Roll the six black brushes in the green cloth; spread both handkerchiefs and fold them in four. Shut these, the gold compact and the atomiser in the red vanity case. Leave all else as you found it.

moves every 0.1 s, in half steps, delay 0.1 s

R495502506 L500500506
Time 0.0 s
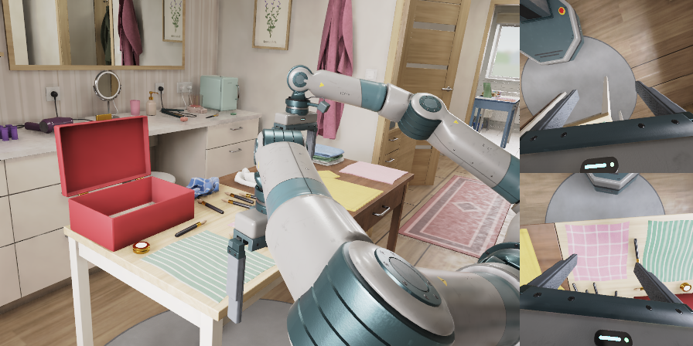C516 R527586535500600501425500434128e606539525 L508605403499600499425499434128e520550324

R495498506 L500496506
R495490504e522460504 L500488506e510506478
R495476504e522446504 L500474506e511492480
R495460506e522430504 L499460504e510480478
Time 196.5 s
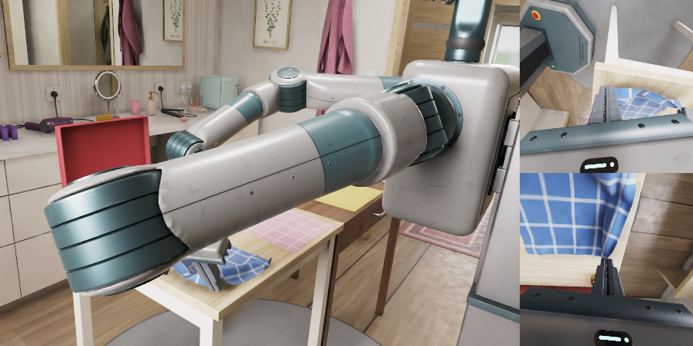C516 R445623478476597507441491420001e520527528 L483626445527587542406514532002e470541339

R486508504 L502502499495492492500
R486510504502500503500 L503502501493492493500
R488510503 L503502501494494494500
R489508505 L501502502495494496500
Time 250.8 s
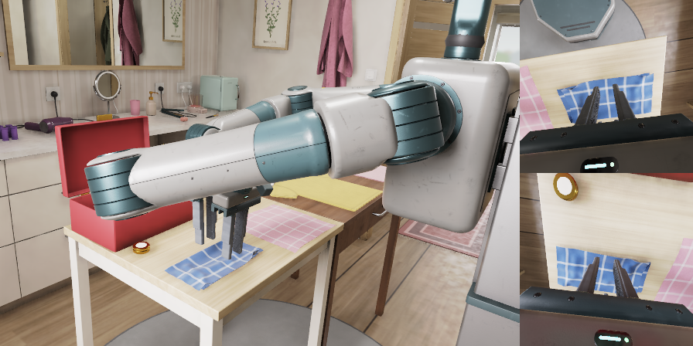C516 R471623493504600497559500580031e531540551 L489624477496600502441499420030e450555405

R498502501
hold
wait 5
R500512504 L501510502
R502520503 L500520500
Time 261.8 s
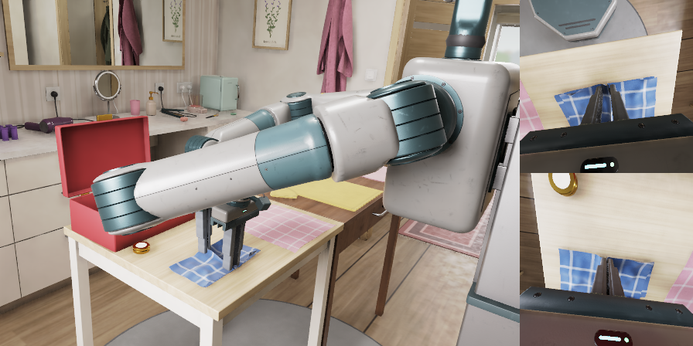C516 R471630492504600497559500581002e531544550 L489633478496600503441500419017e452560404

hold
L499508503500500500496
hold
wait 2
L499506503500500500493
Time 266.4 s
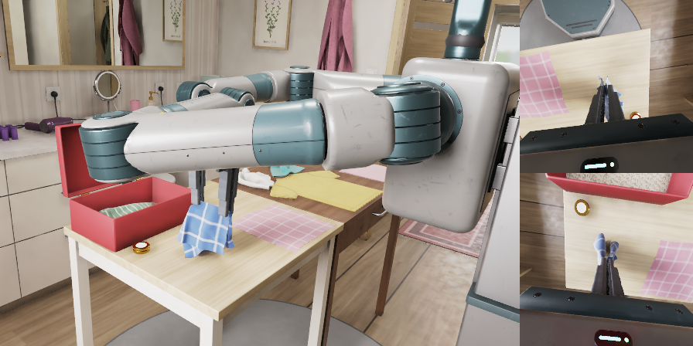C516 R465598496505600497559500581002e529525551 L484599482496600503441500419009e447540408

hold
hold
R501502502
hold
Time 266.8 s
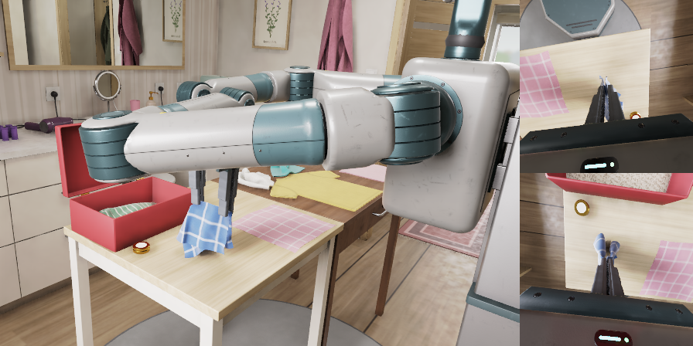C516 R465598496505600497559500581002e529525551 L484599482496600503441500419009e447540408

hold
R500502504501500502500 L499502503501500502500
R500498507503500505500 L499504506503500505500
R499494510506500510500 L499504510506500510500
R499488513512500519500 L498504516511500517500
R498482516515500524500 L496504519515502524500
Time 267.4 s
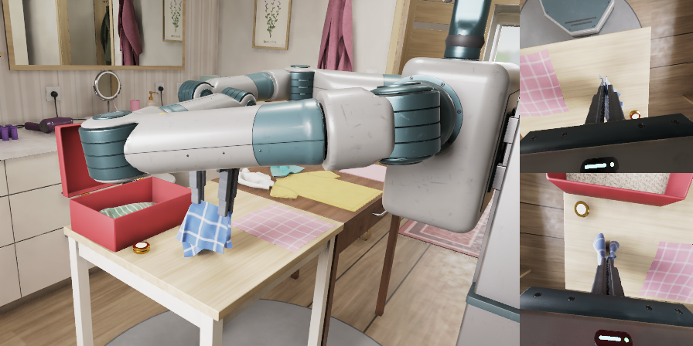C516 R465597496502600498559500581002e530524552 L483599483494600505441500419009e447541408

R499478520518500529500 L494506523518502529500
R500476522520500528500 L495506525521500529500
R499478520521500529500 L493504526521500529500
R497478521521500529500 L491504527521500529500
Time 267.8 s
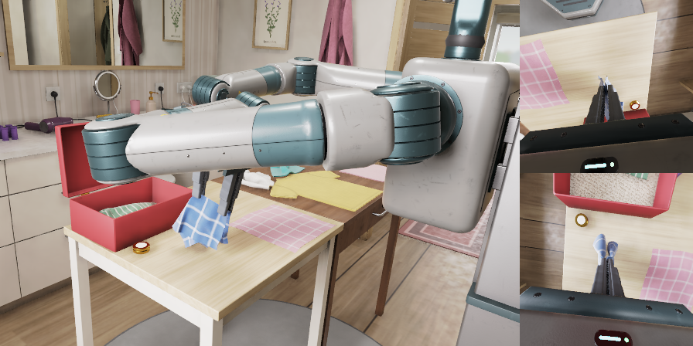C516 R465594499488599509559500581002e532519556 L482600486479597515440499420009e447542410

R497478521521502529500 L488504529521500529500
R498476523521500529500 L486502530522500531500
R498478523521500529500 L487502532522500531500
R498478523521500529500 L486500530521500529500
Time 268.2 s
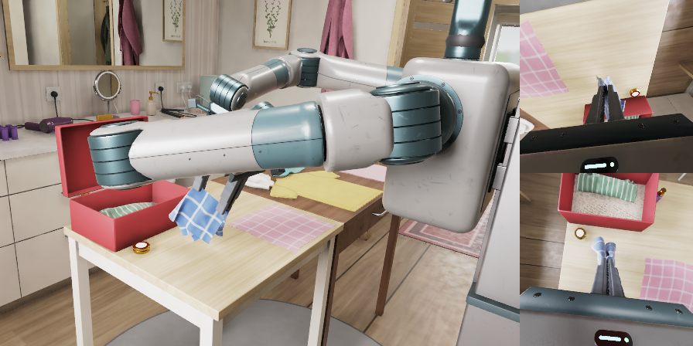C516 R464589502471594521559500580002e533513557 L481600490464589526440499420009e448545413

R497478521521500529500 L486500530523500528500
R497478521521500529500 L483500532523500528500e505518504
R497476521521500529500 L483500532522500531500e504518507
R497478521521500529500 L481498534522500531500
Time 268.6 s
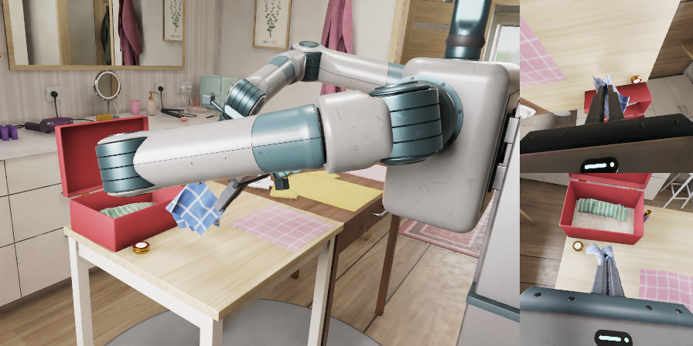C516 R464585505456584532559500581002e534509557 L478600495450578537441500420009e450550416

R498476523521502529500 L482496535521500529500
R498478523521502529500e489476472 L481494536521500529500
R498478523521500529500 L479494535521500529500
R497478521521500529500 L481494534521500529500
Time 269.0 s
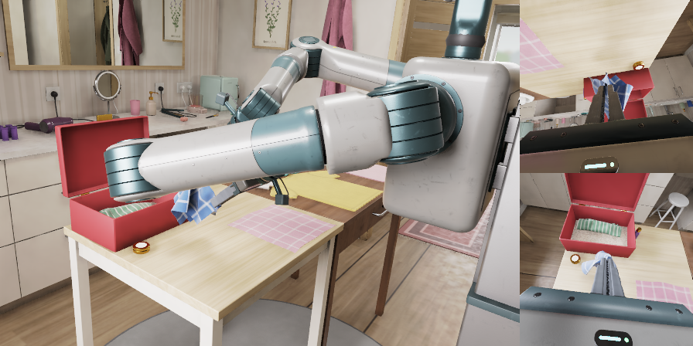C516 R464581508443571542559500580002e533505555 L475599500437563546441499420009e451554420

R497482518518500524500 L483494530519500526500
R498486516515500519500 L487496525515500519500
R499492510509500513500 L492498517
L497502509504502507500
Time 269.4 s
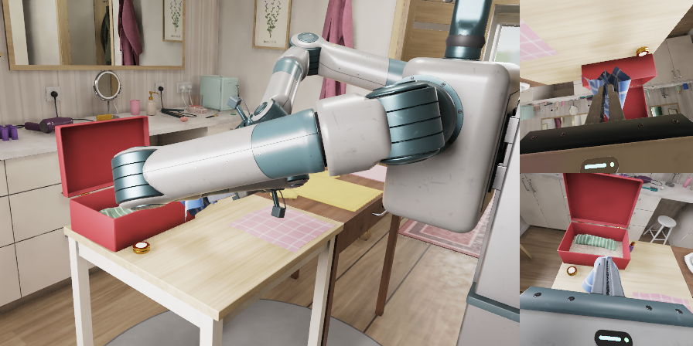C516 R463577511434557549559500581002e532504553 L472597505429548552441500419009e453558422

Le496490491
hold
L499502503500500500500
L499504503
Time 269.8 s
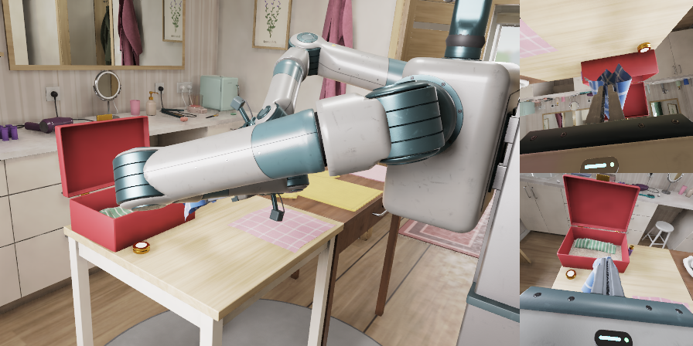C516 R463576511432554550559500581002e532504552 L472597506428544553440499420009e453558422

hold
hold
hold
hold
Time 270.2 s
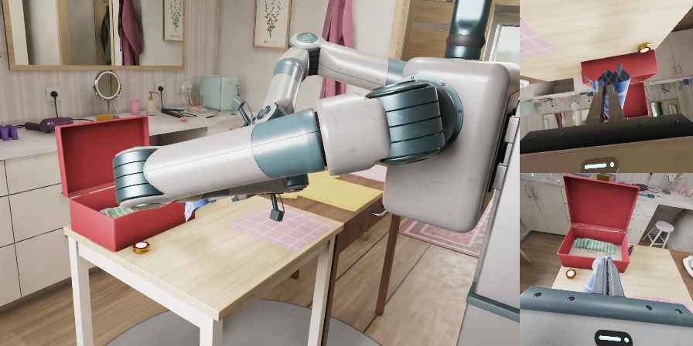C516 R463577511432554550559500581002e532504552 L472597506428545553440499420009e453558422

hold
hold
R502502506496504493500 L504498500496502493500
R504498507491506487500 L511492495491504487500
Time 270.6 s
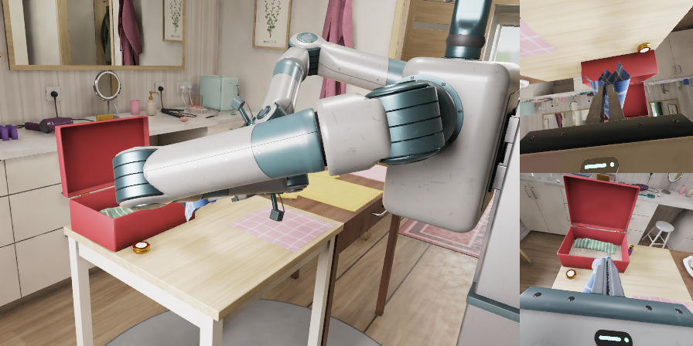C516 R463577511432554550559500581002e532504552 L472597506428545553440499420009e453558422

R509494506484512479500 L520484490483510478500
R513492506478514474500 L526476485477514472500
R516490506475518469500 L530470483472516468500e472420461
R516488506472518468500 L531468482471518466500e474410460
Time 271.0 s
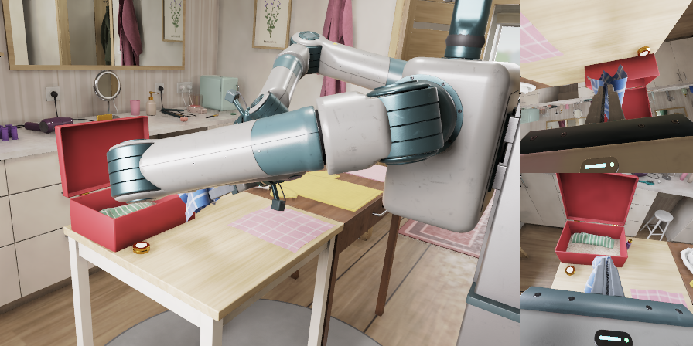C516 R465575512441564549564500577002e533503554 L474595504435556552437500422008e451553420

R516488506469518467500e510482508 L529466482469518467500
R516488506468518468500e510488512 L529464482469518467500
R518488505468518468500 L526462481468518468500
R518488505467520471500 L523462480469520470500
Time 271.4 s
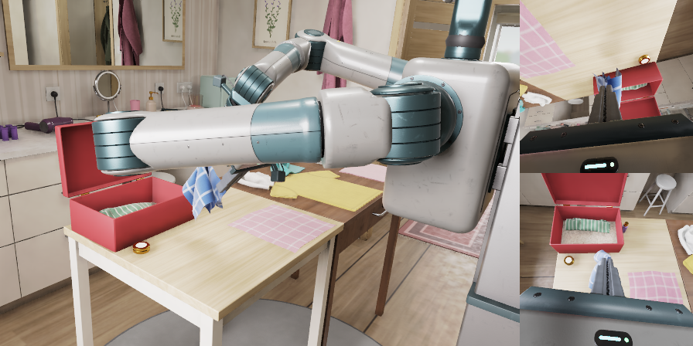C516 R467573513459581542571500570002e536501558 L479589501452574547429500429002e448539416

R518488503470524476500 L519464481471524473500
R520488501474528481500 L513468480474530478500
R524490501479534485500 L510472479478536484500
R526492500484540489500 L508476478482540488500
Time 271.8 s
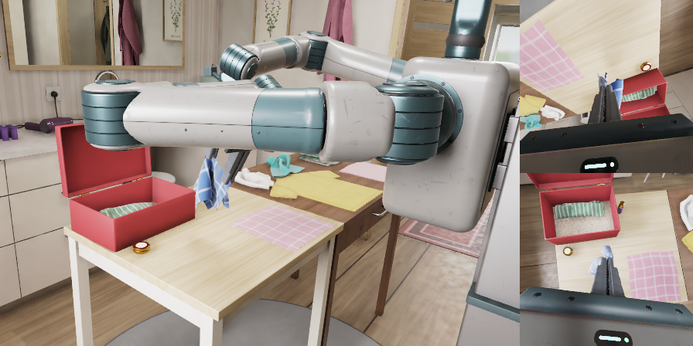C516 R470571513476592531580500560002e538502561 L482582497470587539420500439002e446528411

R528492499486544490500 L506478480485542491500
R528492499487546491500 L501480480486544493500
R528492499487546494500 L500482481487546494500
R529492500485544495500 L497482485487546494500
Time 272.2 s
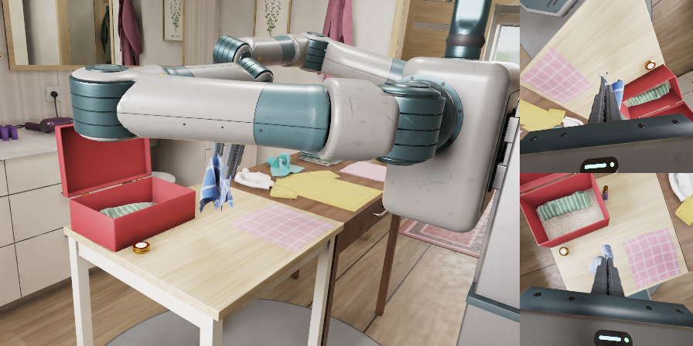C516 R475569512489596526592500540002e538502561 L483578493485592535408500460002e446523403

R529494500485544495500 L497482488485544495500
R529494500485544495500 L496480491485544495500
R529494500486546497500 L495482492484544498500
R528492499484546498500 L493482493484546498500
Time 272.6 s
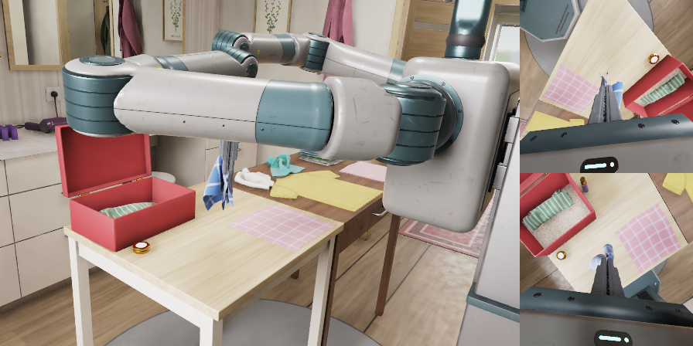C516 R480567511497598520599500515002e539503563 L483574490496595530401501485002e446520398

R528492499486546500500 L494482494484546501500
R528492499486544500500 L493480497485544503500
R528492499484544501500 L494480502485544503500
R529494500485544503500 L493480504485544503500
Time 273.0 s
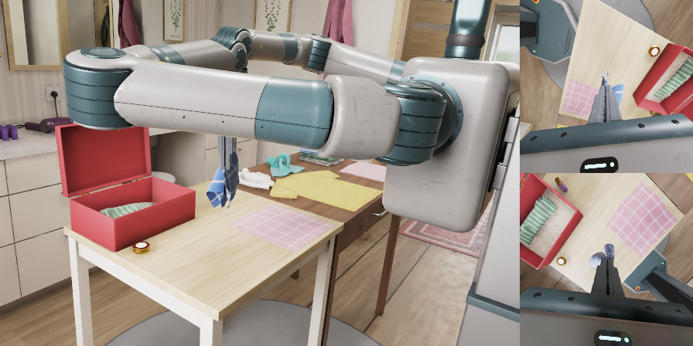C516 R484565511501599512599500489002e542503566 L482571489503597522401501511002e446517400

R529494500485546503500 L494480506484544505500e502474525
R528492499486544504500 L494482506484544505500e502474525
R523494499488538503500e518484517 L495484508487538506500e504476521
R519496500491528504500e516476511 L495488508491530504500
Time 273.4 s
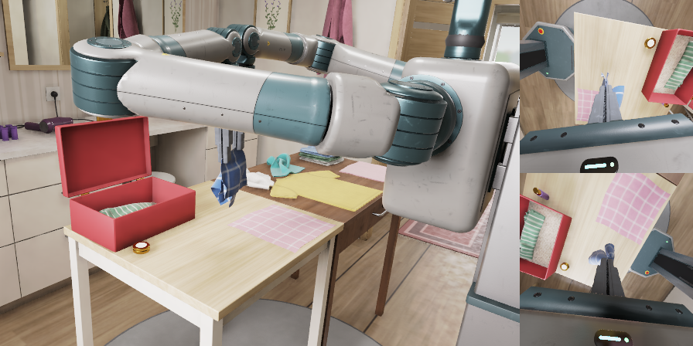C516 R489564510501600504593500464002e546504572 L481567489505599513407500536002e446514405

R516498492494520502500e519422493 L495490508493522504500
R515498493494518502500e532356472 L497492507495520503500
R514496500494520502500e546320456 L499494506495520503500
R513494506493524504500e547336451 L500492507493522504500
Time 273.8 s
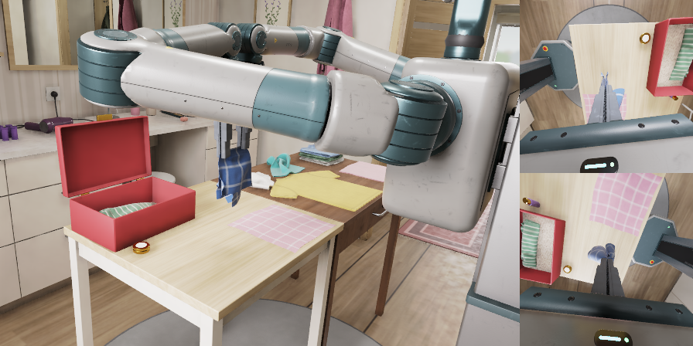C516 R492563509500600499587500451002e550493573 L480565490505600507413501550002e447511409

R510494508493522504500e537384457 L500494507495518503500
Re519434471 L500496507
hold
R499504506
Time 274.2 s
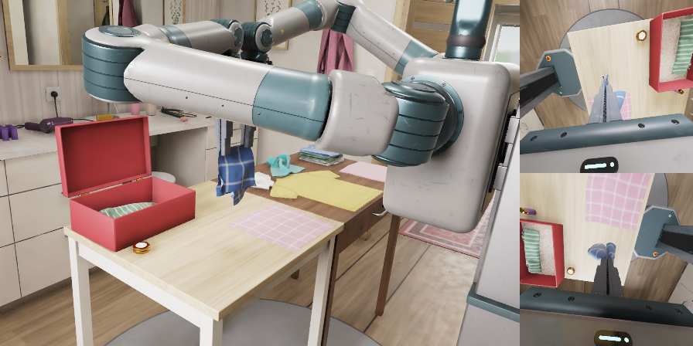C516 R494562509498600496581500441002e557472567 L480563490504600504419501559002e447510412

hold
hold
hold
hold
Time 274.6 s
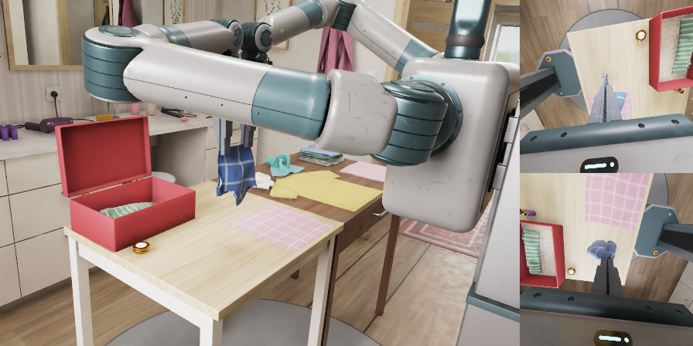C516 R494562509498600496580499441002e558471567 L480563491504600504419501559002e447510413

R501502502500500500528
hold
hold
hold
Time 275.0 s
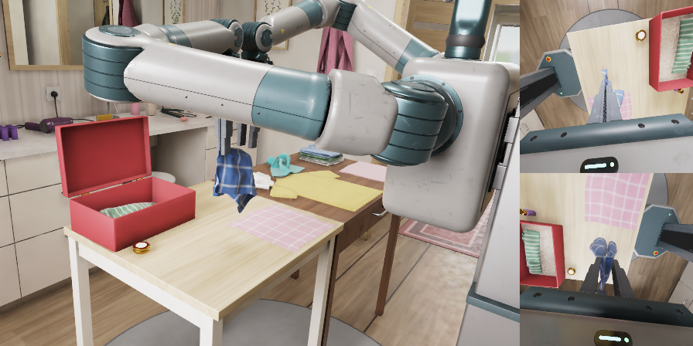C516 R494562509498600496580499441030e558471567 L480563491504600504419501559002e447510412

hold
hold
R500504504
R506502513500494500500
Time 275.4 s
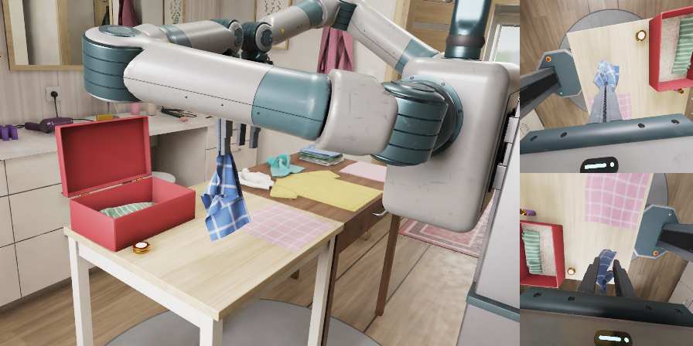C516 R494562509498600496580500441030e558471566 L480563491504600504419501559002e447510412

R512500523500488500500
R524498537502478499500
R533496548504468500500
R540494555506462498500
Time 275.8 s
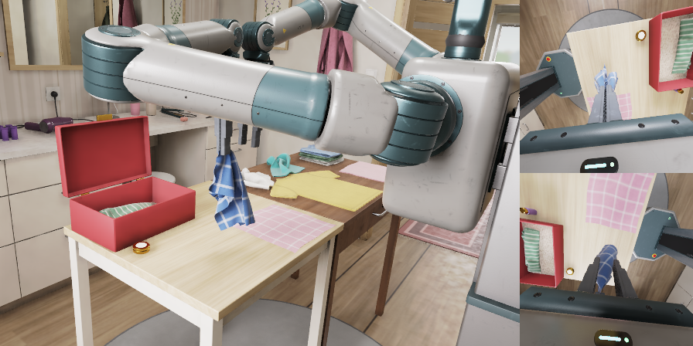C516 R496561512498600496584500445030e560471569 L480563490504600504419501559002e447510413

R540492558506460498500
R535494551505466497500
R529496541503472498500
R517500527
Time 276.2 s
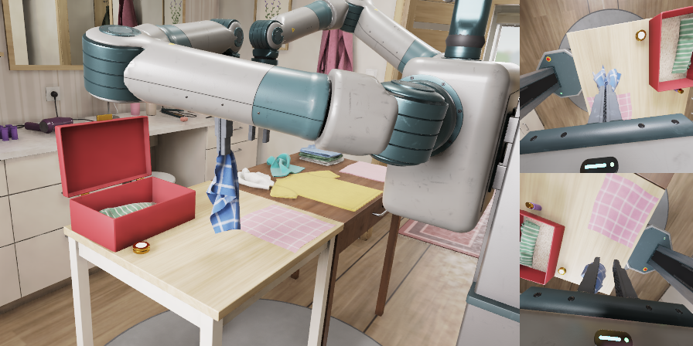C516 R502560520499600499593501464030e566472575 L480563491504600504419501559002e447510412

hold
R503502508
hold
hold
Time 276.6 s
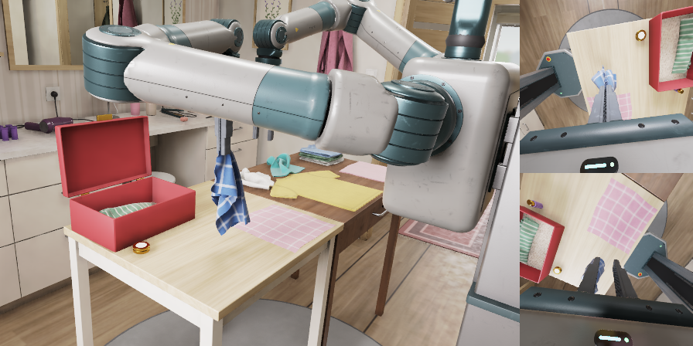C516 R504559523500600500596500471030e569473577 L480563491504600504419501559002e447510412

hold
L500502504
hold
hold
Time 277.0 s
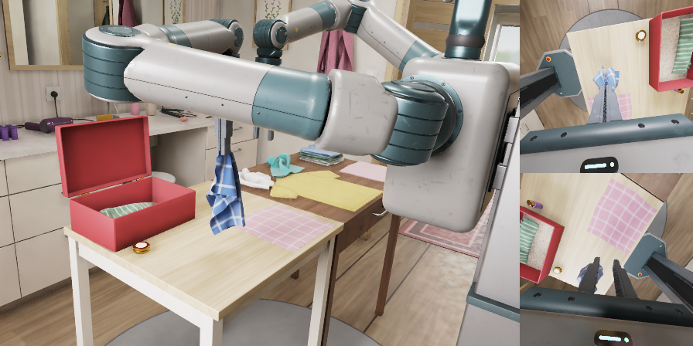C516 R505559523500600500596500471030e569473577 L480563491504600504419501559002e447510412

hold
R499504503
R502508506500502500500 L505504508498500501500
R505512511500508500500 L510506515
